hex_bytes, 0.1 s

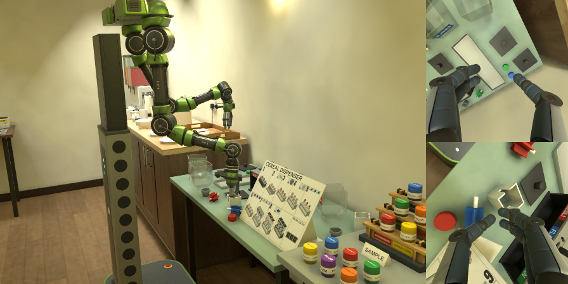R 76 654 1777, 7 87 49, 25 -49 84, 4, tips 0 -11 145, 12 10 146, -12 11 147. L 81 424 2365, 0 100 0, 30 0 95, 57, tips 0 38 146, 12 -37 147, -12 -37 147. Base. Camera 1494, -1 22 98, 100 4 0

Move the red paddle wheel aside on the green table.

84687B81B81689375EEED8008008008008008008008008008008008008008008008AB800800800800800800800800800800800800
